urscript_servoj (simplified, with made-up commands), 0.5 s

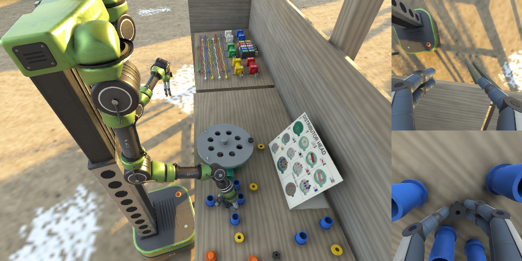R joints 6 -13 87 -40 -54 -109, 391 -313 842, 1 0 -100, -51 86 -1, 27, tips 0 -22 146, 12 22 147, -12 22 147. L joints 50 -18 124 -18 -71 -152, 264 489 1038, 0 0 -100, 22 98 0, 79, tips 0 49 145, 12 -47 147, -12 -48 147. Torso joints 827. Base. Camera 178 -749 1888, 13 68 -72, 96 -27 -7
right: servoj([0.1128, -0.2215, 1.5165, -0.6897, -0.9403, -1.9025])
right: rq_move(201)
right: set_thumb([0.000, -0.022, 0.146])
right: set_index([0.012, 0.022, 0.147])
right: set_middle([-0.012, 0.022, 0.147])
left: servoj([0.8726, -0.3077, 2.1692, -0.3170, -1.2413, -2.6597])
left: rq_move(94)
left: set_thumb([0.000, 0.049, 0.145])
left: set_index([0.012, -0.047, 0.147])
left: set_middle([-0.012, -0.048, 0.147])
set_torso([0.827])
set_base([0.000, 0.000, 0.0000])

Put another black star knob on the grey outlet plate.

right: servoj([0.1129, -0.2208, 1.5124, -0.6909, -0.9377, -1.8996])
right: rq_move(242)
right: set_thumb([0.000, 0.016, 0.123])
right: set_index([0.012, -0.010, 0.131])
right: set_middle([-0.012, -0.012, 0.130])
left: set_index([0.012, -0.048, 0.147])
set_base([0.000, 0.000, -0.0001])
